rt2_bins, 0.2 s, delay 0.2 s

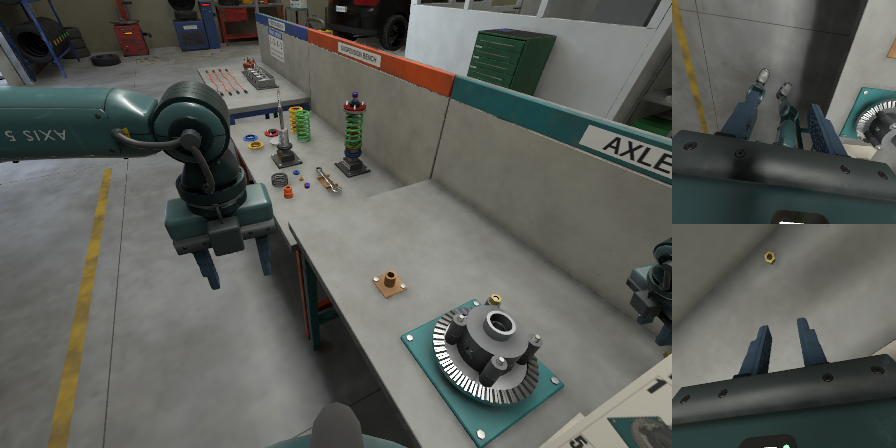R 407 -579 132, 0 -37 -93, -100 -1 1, 32. L 386 133 310, 0 0 -100, 36 -93 0, 58. Base. Camera 114 0 622, 77 0 -64, 0 -100 0

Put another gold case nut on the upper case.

0 128 94 103 120 125 156 181 128 128 128 128 128 128 120 128 128 128
